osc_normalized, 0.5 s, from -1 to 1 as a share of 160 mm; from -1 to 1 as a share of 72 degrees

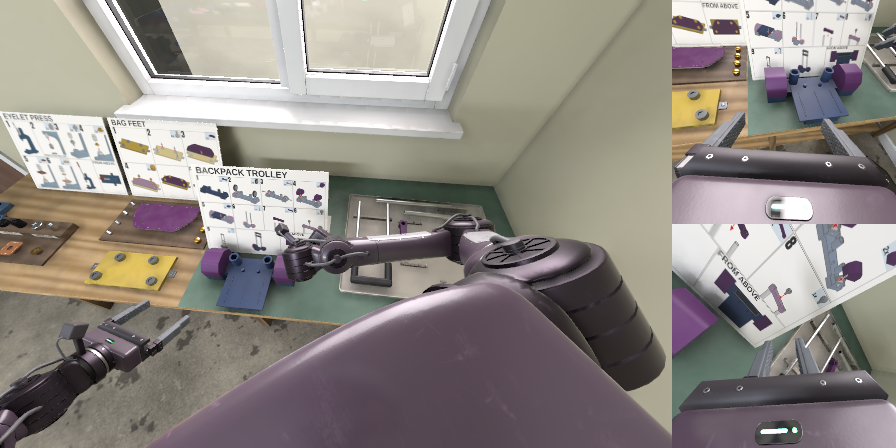R 446 -175 132, 52 -47 -72, 18 -76 63, 33. L 449 255 142, 55 -61 -56, -74 -67 0, 110. Base. Head -30 54. Camera 117 -35 710, 51 -30 -81, -50 -87 0

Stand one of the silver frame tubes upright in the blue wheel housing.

[-0.041, -0.825, -0.080, -0.173, 0.251, 0.108, 0.41, -0.001, -0.002, 0.001, 0.000, 0.000, 0.000, -1.00, 0.000, 0.000, 0.000, 0.000, 0.000]
